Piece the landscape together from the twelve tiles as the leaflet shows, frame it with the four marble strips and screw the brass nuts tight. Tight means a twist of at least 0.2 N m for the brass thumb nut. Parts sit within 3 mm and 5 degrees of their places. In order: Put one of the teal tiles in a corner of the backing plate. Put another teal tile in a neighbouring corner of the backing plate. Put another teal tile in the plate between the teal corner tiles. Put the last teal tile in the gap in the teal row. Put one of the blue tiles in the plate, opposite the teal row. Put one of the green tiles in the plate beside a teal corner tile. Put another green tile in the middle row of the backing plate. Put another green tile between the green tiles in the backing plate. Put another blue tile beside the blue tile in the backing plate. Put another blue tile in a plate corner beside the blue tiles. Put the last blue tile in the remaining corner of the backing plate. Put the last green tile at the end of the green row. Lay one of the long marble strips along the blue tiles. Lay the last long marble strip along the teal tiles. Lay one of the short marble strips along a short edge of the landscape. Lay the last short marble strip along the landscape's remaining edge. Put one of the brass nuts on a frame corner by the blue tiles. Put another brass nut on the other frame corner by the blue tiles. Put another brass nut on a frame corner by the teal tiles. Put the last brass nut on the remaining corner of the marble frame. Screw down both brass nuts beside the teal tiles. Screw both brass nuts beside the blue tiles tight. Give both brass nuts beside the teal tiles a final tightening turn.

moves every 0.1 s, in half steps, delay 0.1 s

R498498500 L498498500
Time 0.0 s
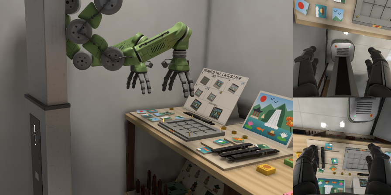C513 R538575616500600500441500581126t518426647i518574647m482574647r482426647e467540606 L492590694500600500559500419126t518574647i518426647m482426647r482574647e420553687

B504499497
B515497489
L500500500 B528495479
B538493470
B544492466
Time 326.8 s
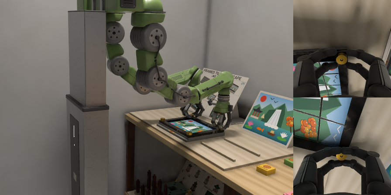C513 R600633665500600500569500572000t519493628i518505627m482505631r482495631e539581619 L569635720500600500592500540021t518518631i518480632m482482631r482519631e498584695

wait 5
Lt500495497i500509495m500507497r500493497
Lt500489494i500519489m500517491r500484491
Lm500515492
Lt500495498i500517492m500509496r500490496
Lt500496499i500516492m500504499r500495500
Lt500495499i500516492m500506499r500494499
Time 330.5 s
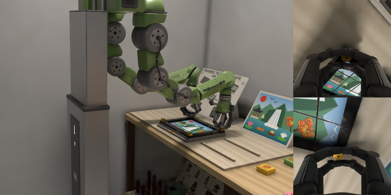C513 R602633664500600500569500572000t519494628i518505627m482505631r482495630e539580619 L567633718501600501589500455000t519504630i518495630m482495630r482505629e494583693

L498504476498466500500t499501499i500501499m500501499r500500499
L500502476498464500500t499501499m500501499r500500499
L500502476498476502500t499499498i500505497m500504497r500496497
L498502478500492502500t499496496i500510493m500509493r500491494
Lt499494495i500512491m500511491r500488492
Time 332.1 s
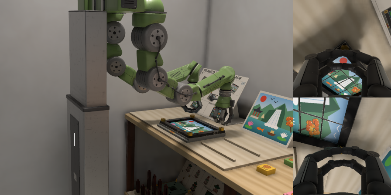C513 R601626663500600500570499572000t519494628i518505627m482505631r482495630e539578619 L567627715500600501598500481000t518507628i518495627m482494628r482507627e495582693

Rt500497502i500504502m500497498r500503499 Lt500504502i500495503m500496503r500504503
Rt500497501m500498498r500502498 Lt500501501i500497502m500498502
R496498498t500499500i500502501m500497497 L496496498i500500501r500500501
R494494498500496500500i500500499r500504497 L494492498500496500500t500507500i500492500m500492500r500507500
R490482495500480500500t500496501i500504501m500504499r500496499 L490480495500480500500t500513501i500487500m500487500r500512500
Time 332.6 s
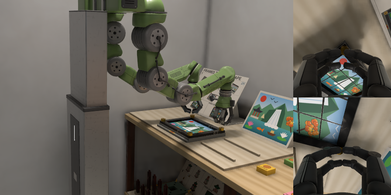C513 R602627664500600500569500572002t519491629i518509629m482506631r482494630e539578619 L568627716500600500598500482005t518510630i518490631m482490631r482511631e495582693

R483474491500456500500t500488501i500512501m500515500r500485500 L483474493500456500500t500515501i500484500m500484500r500515500
R473478484500424500500t500485502i500516502m500520501r500479501 L469480486500424502500i500490500m500489500r500510500
R463488479500402500500m500517501 L459490483500402502500t500504500m500495500
R460496475500392500500m500509500r500491500 L455494481500392502500
R460498475498390500500t500498500r500498500 L455496481500388502500
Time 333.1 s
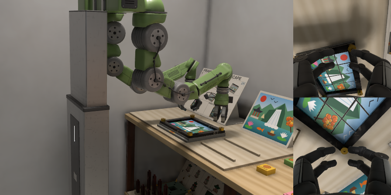C513 R596622661500600501525499597030t519477631i518522630m482524631r482476631e535577616 L562623713500600500595500533037t518527631i518474631m482474631r482526631e491583692

R462500477498390500500m500500499 L458498479498388502500t500499500r500499500
R461500479498388500500m500499500 L457500481498390502500i500501500
R460500477498390500500 L457500481500390502500t500499500m500501500
R460498477498390500500 L456500479500390502500
R460498477498390502500m500499500r500501500 L456500479500390502500
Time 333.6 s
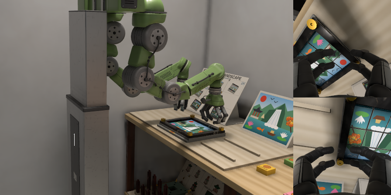C513 R586622654501600500430500571034t519475631i518525631m482526631r482474631e524575609 L551622708500600499520501598036t518526631i518474631m482474631r482525631e481587688

R460498477498390502500 L457498481500390502500
R462500477500390500500 L457498483500390502500
R462500477500388500500 L457500481500388502500
R462498477498390500500e466494475 L455500481500388502500
R460498477498390500500e468502475 L455498481500390500500
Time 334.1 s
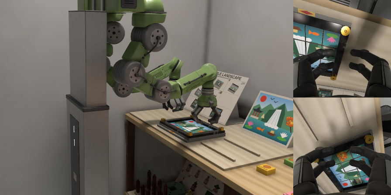C513 R576622648501600500403501477034t519475631i518525631m482525631r482475631e514572602 L539622702500600499427500568035t518525631i518475631m482475631r482525631e470587685

R460500477500390500500e466504475 L457498481500390500500
R460500477500390502500e468504475 L457500481500392502500
R460498477498390500500e468504475 L459498481500396502500
R462500477498390500500e468506475 L465500483500408502500
R462500477498388500500e468504475 L473500488500430502500
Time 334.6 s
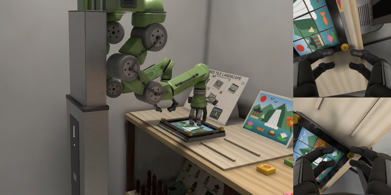C513 R566622642501600500468501405034t519475631i518525631m482525631r482475631e505573595 L528621697500600499403500475035t518525631i518475631m482475631r482525631e458587682

R462500477498392502500e468502475 L483500493500456500500
R464498477500398502500e470502476 L492498495500480500500
R467498481500410502500e474500478 L496500498
R475500486500432500500e481502485
R485502491498456500500e489502491 L500500500500500500500
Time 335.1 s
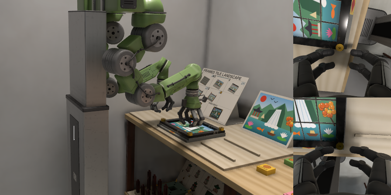C513 R556621636501600501559500420034t519475631i518525631m482525631r482475631e497574589 L524621695500600499419499442035t518525631i518475631m482475631r482525631e454587681

R494500496500478500500
hold
R498500500
hold
hold
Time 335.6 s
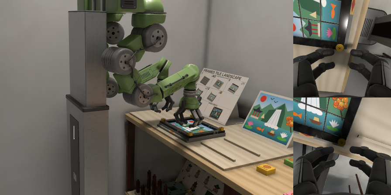C513 R554622635501600501575500434034t519475631i518525631m482525631r482475631e495574587 L524621696500600499419499442035t518525631i518475631m482475631r482525631e454587681

hold
R500500500 L498500502
hold
R500500500
L500498500
hold
L498500500500498500500
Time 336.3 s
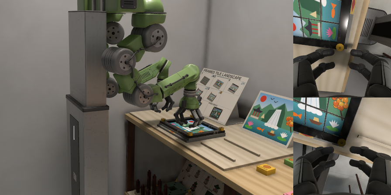C513 R554622635501600501575500433034t519475631i518525631m482525631r482475631e495574587 L524621696500600499419499442035t518525631i518475631m482475631r482525631e454587681

R502518500498486500500 L496510498500478500500
R506544500498466500500 L496522498500448500500e492510497
R506554500500466500500 L496534500502426500500
R504548500500478500500 L496540500502418500500
R502530500500490500500 L496540498500436500500
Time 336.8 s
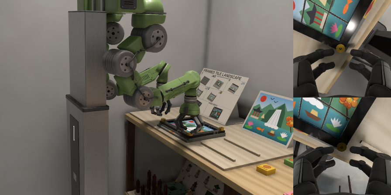C513 R555631635500600500586500449034t519475631i518525631m482525631r482475631e496576588 L523627696500600500448500414035t518525631i518475631m482475631r482525631e453589681

R498512500 L498536498500468500500
L498522500
L498508500500498498500
hold
hold
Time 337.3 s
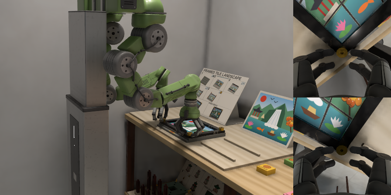C513 R555633635500600500587500451034t519475631i518525631m482525631r482475631e496578588 L523633696500600500469500405035t518525631i518475631m482475631r482525631e452595681

R500500500t500501500i500499500m500499500r500501500 Lt500499500i500501500m500501500r500499500
Rt500505500i500495500m500495500r500505500 Lt500495500i500505500m500505500r500495500
hold
Ri500495500m500495500r500505500 Li500505500m500505500r500495500
Rt500503500i500495500m500495500r500505500 Lt500498500i500505500m500505500r500495500
Ri500495500m500495500r500505500 Lt500498500i500505500m500505500r500495500
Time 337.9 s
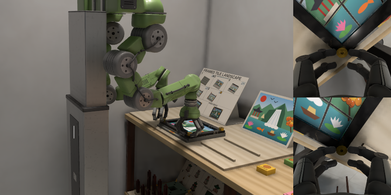C513 R556633635500600500587500451024t519479631i518520631m482520631r482480631e496578588 L523633696500600500469500405025t518521631i518480631m482480631r482520631e452595681

Rt500498500i500499500m500495500r500505500 Lt500497500i500500499m500505500r500495500
Rt500497499i500500499m500495500r500505500 Lt500501499i500499499m500505500r500495500
Rm500495500r500505500 Lm500505500r500495500
Rm500495500r500505500 Lm500505500r500495500
Rm500495500r500505500 Lt500501500m500505500r500495500
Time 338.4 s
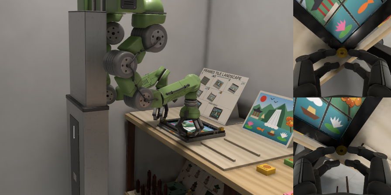C513 R556633635500600500587500451026t519477630i518519631m482512631r482488631e496578588 L523633696500600500469500405026t518521630i518479631m482488631r482513631e452595681

Rm500495500r500505500 Lm500505500r500495500
Rm500495500r500505500 Lm500505500r500495500
Rt500504500i500499500m500499499r500501499 Lt500497500i500501500m500503499
Rt500511496i500489494m500491493r500509493 Lt500490497i500511495m500509494r500491494
Rt500516493i500480489m500483487r500517487 Lt500485492i500520489m500517486r500483486
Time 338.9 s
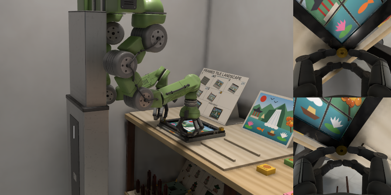C513 R556633635500600500587500451024t519479630i518519630m482507630r482493630e496578588 L523633696500600500469500405024t518520630i518480630m482493631r482507631e452595681

Rt500517491i500476485m500479484r500521484 L498500500500502500500t500486492i500521488m500518486r500482486
R496498502500530500500 L500500504500530500500t500485492i500522488m500520486r500480486
R492498505500568500500t499517490i500475484m500478484r500522484 L503500508500568500500
R491498507500582500500 L505500510500580500500t500485492
R491500509500574500500 L507500509500572500500t500484490i500525485m500522483r500478483
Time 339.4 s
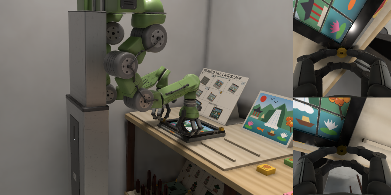C513 R555633636500600499568500427020t518482630i518518630m482506629r482494629e496579588 L524633697500600500441500420020t519517630i518481630m482494630r482506630e452595681

R493500508500566500500 L508500507500562500500t500483489m500523482
R493500508502564500500 L508500507500560500500t500483490
R493500508502564500500 L508500505500560500500m500522483
R495500510500564500500 L510500503502560500500
R495500510500564500500 L510500503502560498500
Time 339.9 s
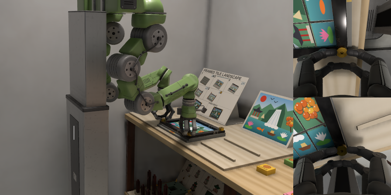C513 R554633639500600500513500401020t517482630i518518630m482506629r482494629e497582588 L526633698499600499406499466020t519517630i518481630m482495629r482505629e454593681

R497500510500562500500 L510500501500560498500
R499500510500562500500 L510500501500560500500
R499500510502564500500 L510500499500560500500
R501498510502564500500 L510500499500560500500
R501498510500564500500 L510500497500560500500
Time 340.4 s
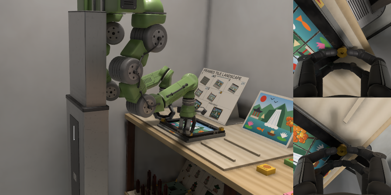C513 R554633641500600500455500410020t517482630i518518630m482506629r482494629e499585589 L528633699500600500402500521019t519517630i518482630m482495629r482505629e456591681

R503500510500564500500 L510500497500560500500
R505500510500564500500 L508500495500560500500
R503498508502552500500i499474484 L506502494500548498500
R504498506502534500500i499474484 L506502496500534498500
R504500504500524500500i499474484 L504502496500524500500
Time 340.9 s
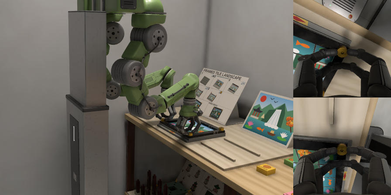C513 R555633643500600500417500445019t517482630i518518630m482506629r482494629e501588591 L530633698500600500423500564019t520517631i518482630m482495629r482505629e457589682

R504500504500522500500i499474484 L504502498500522500500
R504500504500522500500i498475484 L504502498500522500500
R504500504500522500500i498475484 L504502498500520500500t499482488i501524485
R504500504500522500500i498475484 L506502500500520500500
R500500502500494500500i498475484 L500500502500494500500
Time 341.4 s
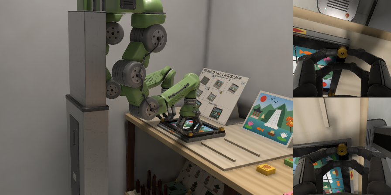C513 R556633643500600500407500462019t517482630i518518630m482506629r482494629e502589592 L530633697499600500437500578019t520518631i518482630m482495629r482505629e458588682

Ri498475484 Li501524485
Ri498474484 Li501524485
Ri498474484 Li501524485
Ri498474484 Li502524485
Ri498474484 L504502502500508500500i502524485
Ri497474484 L510502501500532498500i502524485
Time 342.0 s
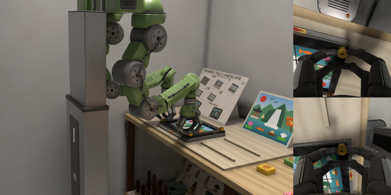C513 R556633643500600500409500458019t517483630i518518630m482506629r482494629e501588592 L530633697499600500435500576019t520517631i518482630m482495629r482505629e457588682

Ri497474484 L514504499500554498500i502524486
Ri497474483 L514504497500562498500t498482489i500524485
Ri497475483 L514504497500558498500
R504502502i497475483 L504502502500498500500
Ri497475483
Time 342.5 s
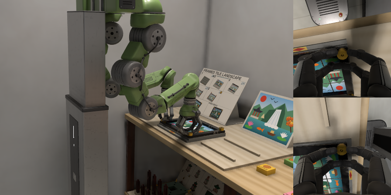C513 R556633643500600500409500458019t517482631i518517631m482506629r482494629e502589592 L530633695499600500471500596019t518517631i518483630m482495629r482505629e457587682

R502502502500500500500i497475483
Ri497475483
Ri497474483
Rt502517489i497474483
R506502502500510500500i496474483
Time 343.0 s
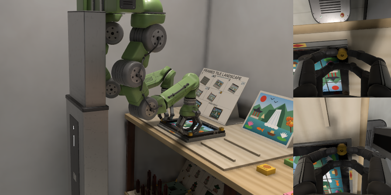C513 R556633643500600500409500459019t517482630i518518631m482506629r482494629e502589592 L530633696499600499461500592019t517518631i518483630m482495629r482505629e457587682

R508502505500528500500t501517490i496475484
R510502507500538500500i496475484
R510502507502540500500i496474483
R506502506502530500500i497474483
R503502508t499516491i497474483
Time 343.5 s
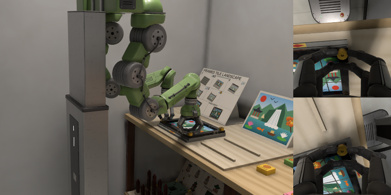C513 R557633643501600500401501483019t520483630i518518631m482506629r482494629e502589593 L530633696499600500462500592019t517518631i518483630m482495629r482505629e457587682

Ri497474483
Ri497474483
Ri497474484
Rt499513492i497477486m500481486r500519486 L514502503t501484490i499520488m500519487r500481487
Rt499512493i497479488m500483488r500517488 L520502506500496498500t501485491i499518490m500517489r500483489
R501502510500488502500t499511494i497481489m500484490r500516490 L519502508500484498500t501487492i500516491m500515490r500485490
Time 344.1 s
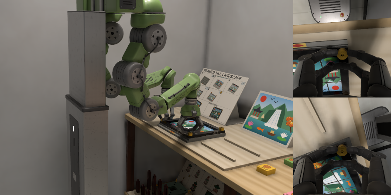C513 R557633643501600500401501486019t519483631i518518631m482506629r482494629e502590593 L530633696499600500461500592019t518518631i518483630m482495629r482505630e457587682

R497502510500472502500t499510494i497482490m500485491r500515491 L517502509500470498500i500515492m500514491r500486491
R495504508500464502500i497483490m500486491r500514491 L513504511500462500500t500488493
R495504508500460502500i497484491 L511504511500460500500i500514493m500513492r500487492
R498502506500470502500t500509494i497484491m500487491r500513491 L509502509500470498500
R500502504500486500500t500509496i497484492m500487492 L510502507500484498500t500488494i500513493
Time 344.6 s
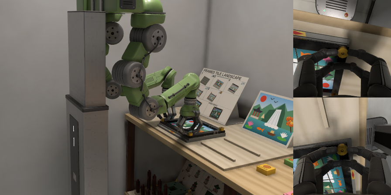C513 R556633643500600500408500461019t518483630i518518631m482506630r482494630e502589592 L531633697499600500438500579020t519519631i518483630m482495630r482505630e459588682

Rt500508496i497484492r500513492 Lm500512492r500488492
Ri497484492
Ri497486493m500489493r500511493 Lt499490495i500511494m500511493r500489493
Rt500503498i499493497m500495497r500505497 Lt500495498i500505498m500505497r500495497
Rt500499500i500499500m500499500r500501500 Lt501500500i500500501m500501500r500499500
Ri500501500m500501500r500499500 L508502503t500501500i500499500m500499500r500501500
Rt500498500i500501500m500502500r500498500 Lt500501499i500498500m500499499
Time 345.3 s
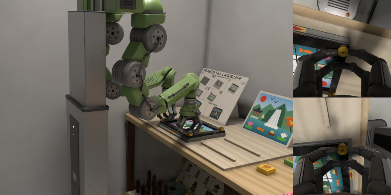C513 R556633643501600500409501459021t519482630i518520631m482506630r482494631e502589592 L532633697500600500436500577022t520521632i518483630m482494630r482506631e459589682

Rt500497500i500501499m500502499r500498499 Lt500501499i500497500m500498499r500502499
Rt500496500i500502500m500504500r500496500 Lt500503499i500496500m500497499r500503499
Rt500492501i500508499m500515500r500485500 Lt500507499i500490500m500486500r500514500
R498500500i500510499m500516500r500484500 Lt499509501m500484501r500517501
Rt500497500i500507499r500488500 Lt499503501i500495501m500487501
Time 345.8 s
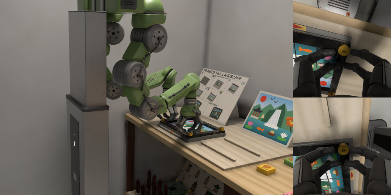C513 R556634644501600500409500458035t519475631i518526631m482516630r482484630e502589592 L532634698500600500435500576035t519527631i518476630m482485630r482515630e459589682

Rt500501500i500501500m500506500 Lt499498500i500500501m500493501
Ri500496500 Lt500495499i500502500
Ri500495500r500499500 Li500502500
Ri500496500
hold
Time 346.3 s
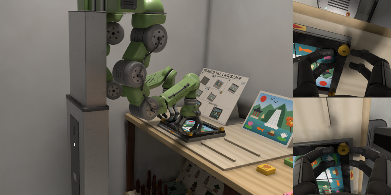C513 R556634644500600500409500458036t519475631i518527630m482525630r482476630e502589592 L532634698500600500435500576035t519525631i518474631m482475631r482525631e459589682

R498482500 L498486500
R498458500 L498466500
R500430498 L498440500
R500404500 L496418502
R502408502 L489410517
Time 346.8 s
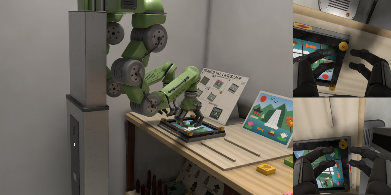C513 R556623644501600500409501458034t519475631i518525630m482525630r482475630e502585593 L532625698500600500435500576035t519525631i518475631m482475631r482525631e460586682

R508428503 L479416537
R508460503 L472444548
R504484502 L472476548
Re502500502 L481496533e490478497
hold
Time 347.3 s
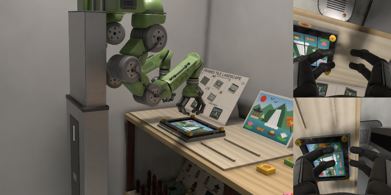C513 R558610644500600500409500458034t519475631i518525630m482525630r482475630e505575595 L526610708500600499435501576035t519525631i518475631m482475631r482525631e459574682

hold
hold
hold
L498500500
hold
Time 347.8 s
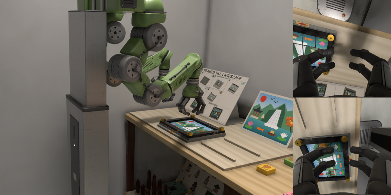C513 R558610644500600500409500458034t519475631i518525630m482525630r482475630e505575595 L526610708500600500435500576035t519525631i518475631m482475631r482525631e459572682

hold
hold
hold
hold
hold
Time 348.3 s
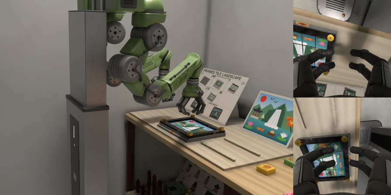C513 R558610644500600500409500458034t519475631i518525630m482525630r482475630e505575595 L526610709500600500435500576035t519525631i518475631m482475631r482525631e459572682

done
